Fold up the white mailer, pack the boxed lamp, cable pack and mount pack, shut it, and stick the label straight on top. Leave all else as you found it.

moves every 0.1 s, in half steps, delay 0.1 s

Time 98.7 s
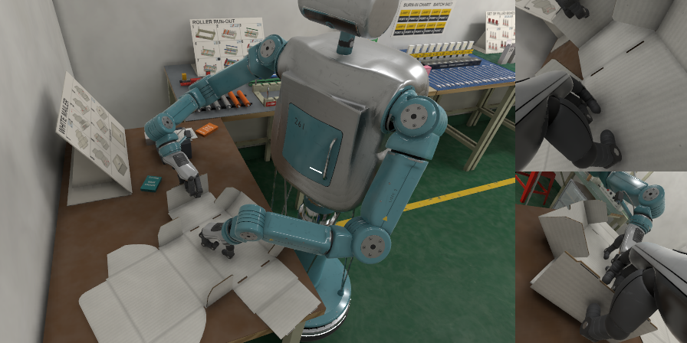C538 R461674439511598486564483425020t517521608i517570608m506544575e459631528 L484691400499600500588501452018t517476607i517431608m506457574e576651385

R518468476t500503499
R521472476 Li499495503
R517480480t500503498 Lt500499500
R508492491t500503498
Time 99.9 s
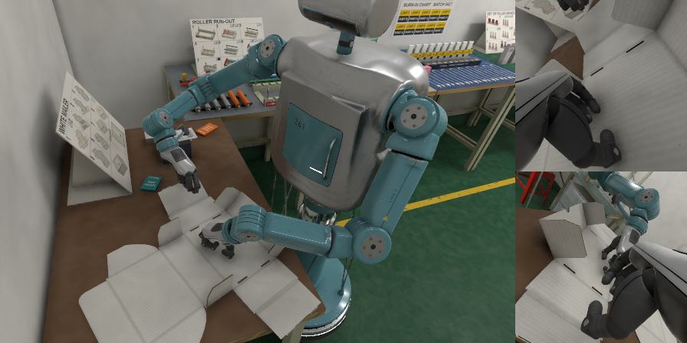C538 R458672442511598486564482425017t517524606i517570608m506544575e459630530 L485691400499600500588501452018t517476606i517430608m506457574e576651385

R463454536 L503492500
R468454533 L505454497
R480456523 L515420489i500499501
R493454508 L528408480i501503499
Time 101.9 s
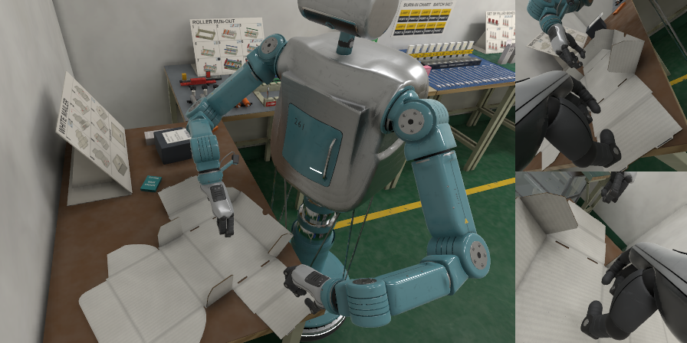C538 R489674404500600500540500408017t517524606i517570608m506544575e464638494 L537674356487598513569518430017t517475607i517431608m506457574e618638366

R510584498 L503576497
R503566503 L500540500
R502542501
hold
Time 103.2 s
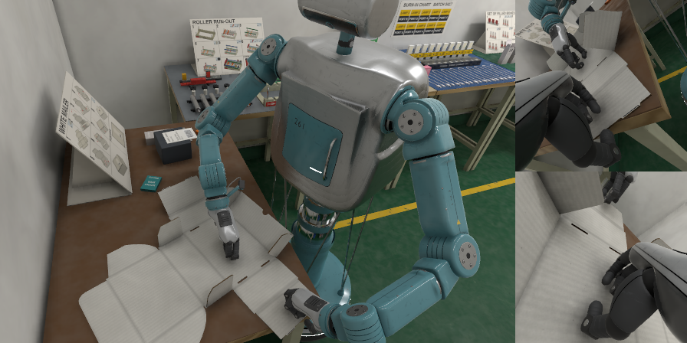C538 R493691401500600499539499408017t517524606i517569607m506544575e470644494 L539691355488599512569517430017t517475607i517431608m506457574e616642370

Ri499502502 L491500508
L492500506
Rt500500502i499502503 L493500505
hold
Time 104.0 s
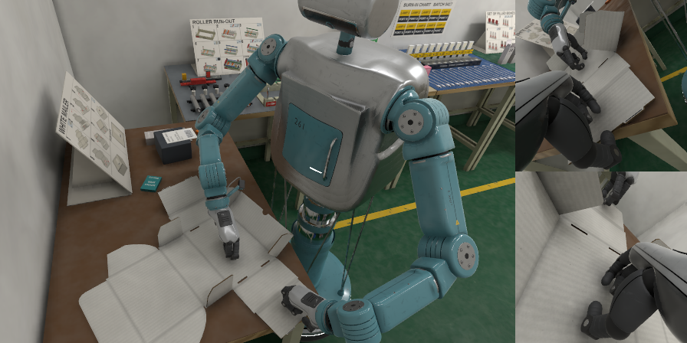C538 R493691401500600499539499408017t517524607i517568608m506544575e470644494 L537690356488599512569517430019t517477607i517431608m506457574e615643370

Ri499504502 L489464509t500497499
L487460515
L483460520503500500500t500496498
L476462524
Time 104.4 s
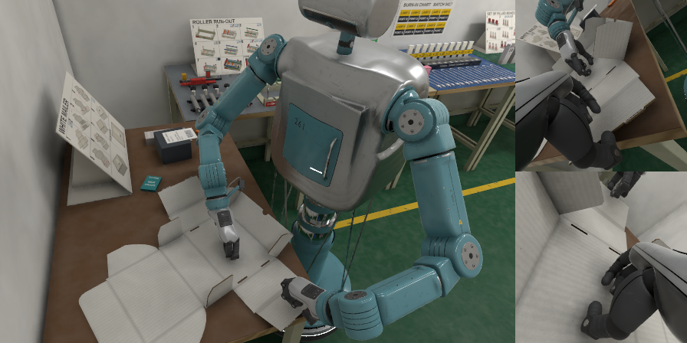C538 R493691401500600499539499408017t517524607i517568608m506544575e470644494 L536682358488599511569517430019t517478607i517431608m506457574e616641369

Ri499505502 L469468532t500495498
L464474538
L466488536
Rt501500500 L471506530
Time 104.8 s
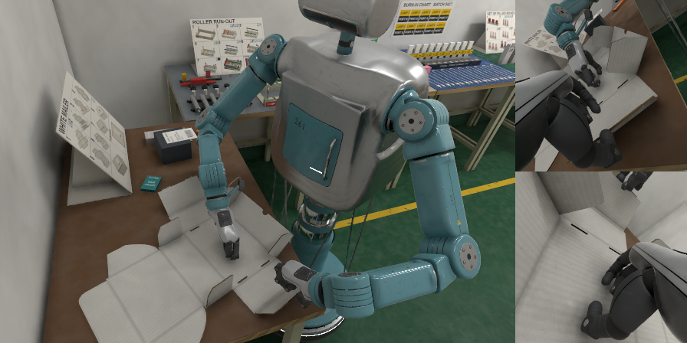C538 R493691401500600499539499408017t517524607i517569607m506544575e470644494 L531675363488599512570517430017t517476605i517431608m506457574e614641368

L484522515
L496528505t500499501
L499530502
Rt501499501i499505503 L496524505
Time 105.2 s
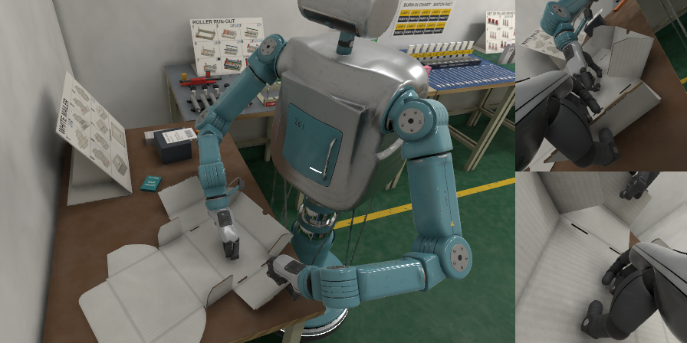C538 R493691402500600499539499408017t517525606i517569607m506544575e470644494 L527678367488598513569517430015t517474605i517431608m506457574e611643369

L497514503t501500501
hold
hold
hold
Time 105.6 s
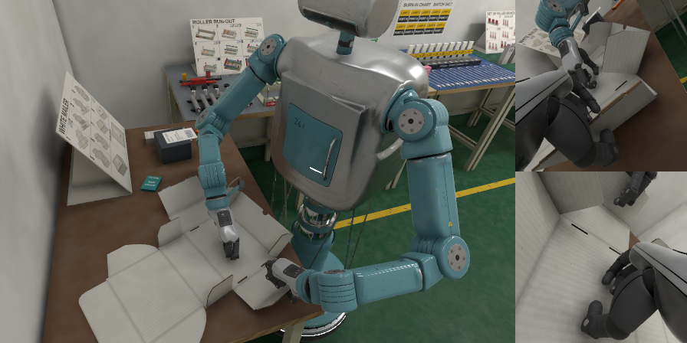C538 R493691401500600499539499408017t517525606i517569607m506544575e470644494 L527681368488598513569518430016t517475607i517431608m506457574e611644370

hold
L495498503t500500499
L489492509
L485478514
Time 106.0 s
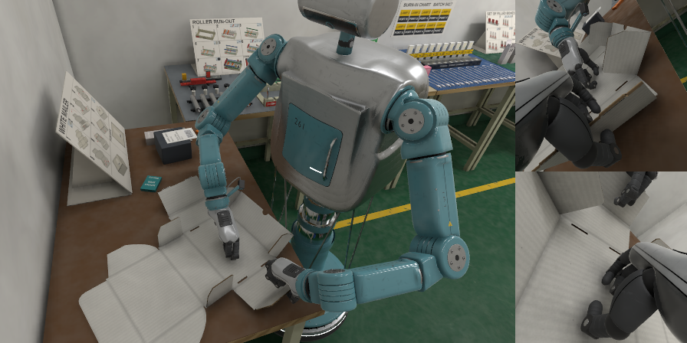C538 R493691401500600499539499408017t517525606i517569607m506544575e470644494 L526681368488598513569518430017t517476607i517431608m506457574e611644370

L484466515
Ri499506504 L483458517
Rt501499502 L481458518
L480462520
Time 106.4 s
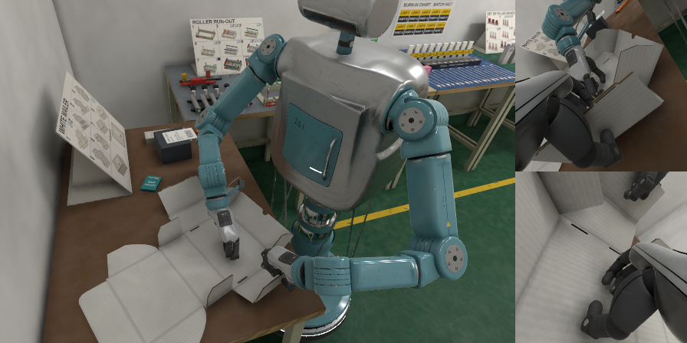C538 R493691401500600499539499408017t517525606i517569607m506544575e470644494 L523673371488598513569517430017t517476606i517431608m506457574e609643369

L480466520
L479470521
Rt501498501 L479474521
Ri498506503 L485484514t499500500
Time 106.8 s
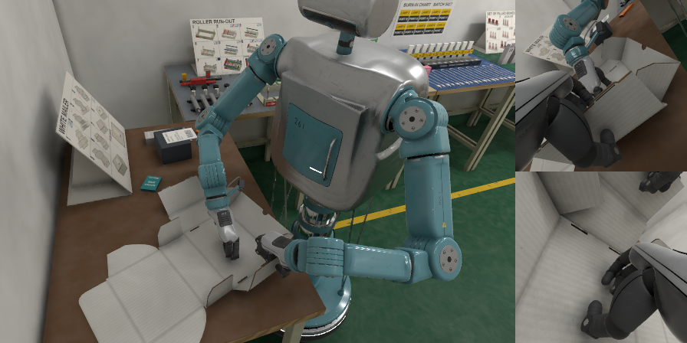C538 R493691401500600499539499408017t517525607i517569608m506544575e470644494 L519667376488598512569517430017t517476606i517431608m506456574e605643368

hold
hold
hold
Ri498507503 L510514485t500499499
L524526473
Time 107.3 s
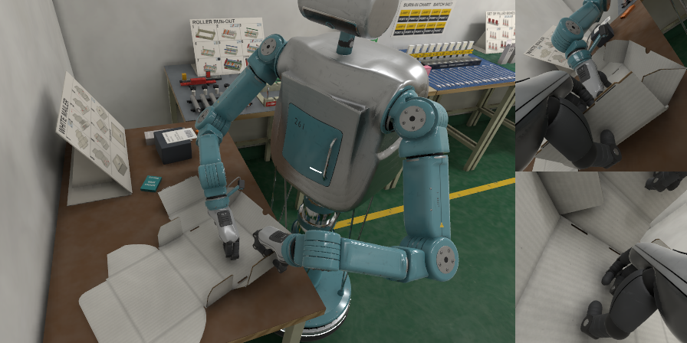C538 R493691401500600499539499408017t517524607i517569608m506544575e470644494 L518665377488598513569517430018t517476607i517431608m506456574e604643368

L530534465
L532534464t500499500
L532520464
R500508503 L532502464
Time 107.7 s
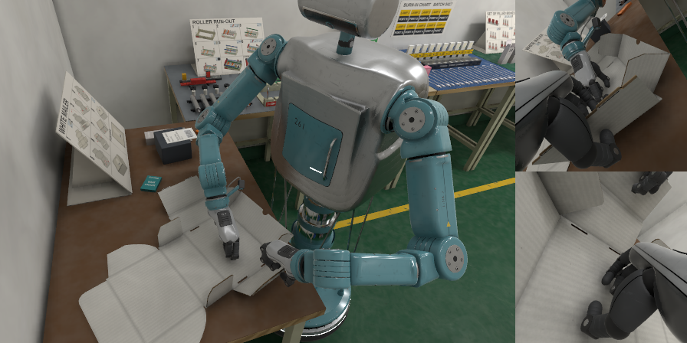C538 R493691401500600499539499408017t517524607i517569608m506544575e470644494 L524671371488598513569518430017t517476606i517431608m506456574e609642368

R498476506 L533478462t500501500e519486490
R494438510 L534460461t500501500
R487412521t499500499i500499499 L533452465
R478410537t499501499i501495498 L527454473
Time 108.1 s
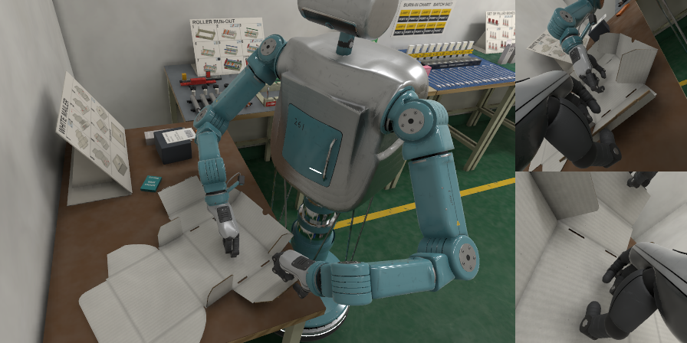C538 R492685402500600499539499408022t518523608i516576611m506544575e468642494 L531668363488598513569518430017t517476606i517431608m506456574e614639366

R469420547500496500500i501495498 L513456485
R461432554498492499500 L497458497
R449446561495490496500i500498499 L477468514
R441460568494486495500 L459482528
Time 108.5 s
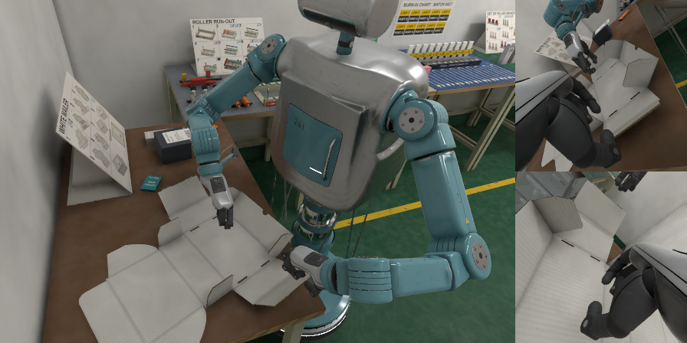C538 R486668412500600498541499409018t517524607i517571608m506544575e461636502 L534658360488598513569518430018t517476606i517431608m506456574e615635363

R434470572494484495500 L436496542498496499500
R430474574492482493500 L418504554497492497500
R427476574492482493500 L410506560497488495500
R427478574494484495500 L408506563495484493500
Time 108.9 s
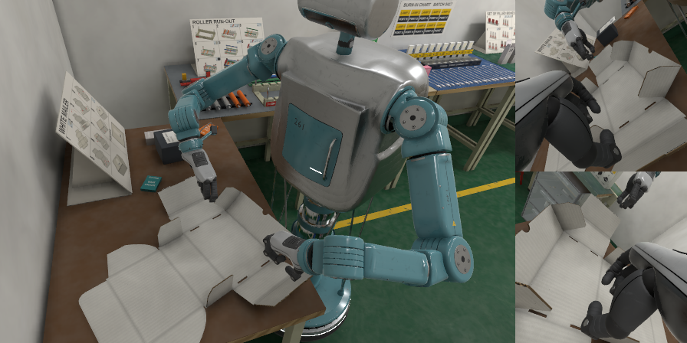C538 R473661426504600493551492414017t517524607i517569608m506544575e456629519 L521656368489599511572516432018t517476606i517431608m506456574e605638363

R430490571494484495500 L409508561492482493500
R435504568494484495500 L412510561492482493500
R438522565494486495500 L419520559495482493500
R443538562495488496500 L427532559495482493500
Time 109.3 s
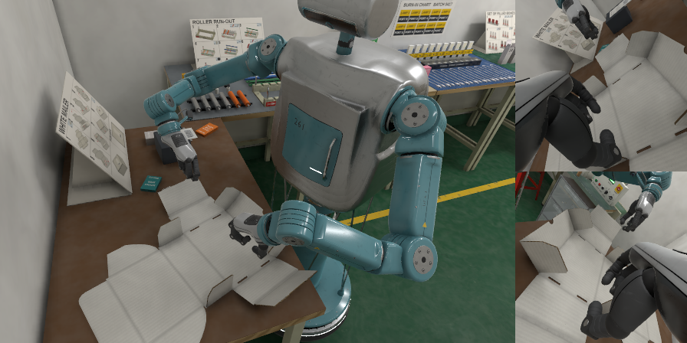C538 R459658441509599488560485421017t517524607i517569608m506544575e455623532 L503658380494600506580509440018t517476606i517431608m506456574e588640366

R454554550498492499500 L439550558494482492500
R467566535 L446564556494482495500e459528549
R483582520 L455576551495486496500
R493586508 L465582546497492497500
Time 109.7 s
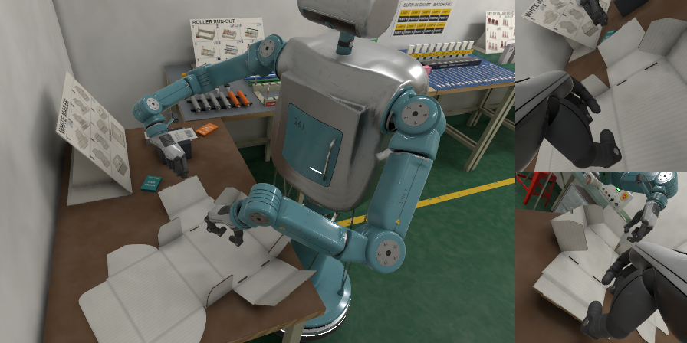C538 R449669452512598487564482425017t517524607i517569608m506544575e457624536 L489667392499600502587502451018t517476606i517431608m506456574e576644374

R500558500 L482590532
R500522500 L495592517
L502578507
L502556501
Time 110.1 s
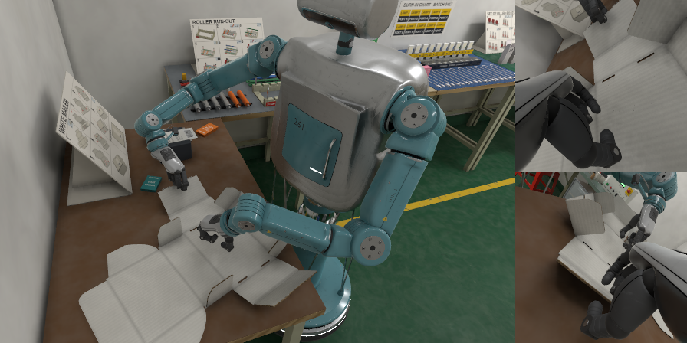C538 R448681453512598487564483425017t517524607i517569608m506544575e459628535 L484685400500600500589500454018t517476606i517431608m506456574e574649382

L500530500
hold
hold
Lt500500501i500499501
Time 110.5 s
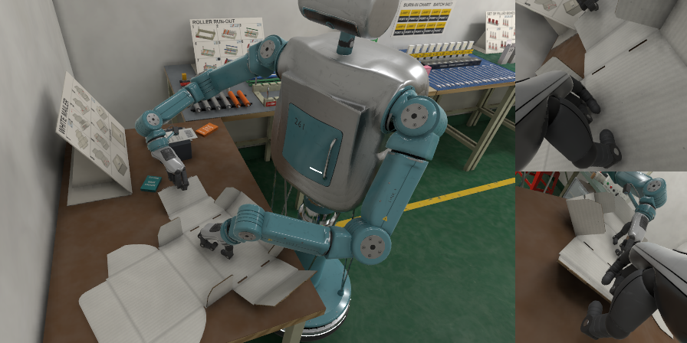C538 R448681453511599487564483425017t517524607i517569608m506544575e459628535 L484691400499600500589501454017t517476606i517431607m506456574e575650383

hold
R508504491
R521510476 Li499498502
R525512471 Lt500500501
R516506479
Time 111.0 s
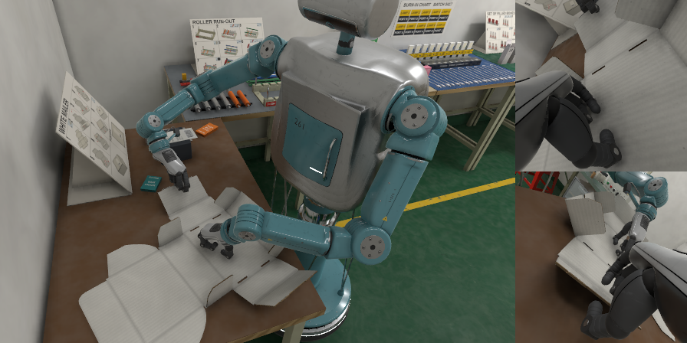C538 R450682451511599487564483425017t517524607i517569608m506544575e460629534 L484691400499600500589500454017t517476606i517431607m506456574e575651383

R510496485 L503512500
R517482480 Lt500500501i499497502
R522484474
R521500476
